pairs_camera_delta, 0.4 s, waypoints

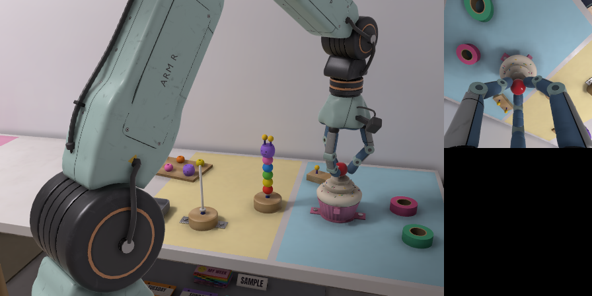R 234 36 872, 4 92 38, -98 -3 19, 22, tips 0 -19 146, 17 9 146, -16 10 147. Base. Camera 475, -4 -93 -37

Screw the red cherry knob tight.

position x=+0 y=+0 z=+0 rotation rx=+2.0 ry=+44.9 rz=+18.5 grip=-16 thumb thumb_x=+0 thumb_y=+14 thumb_z=-6 index index_x=-17 index_y=-9 index_z=-9 middle middle_x=+17 middle_y=-12 middle_z=-10 | base forward=+0 left=+0 turn_left=+0.0
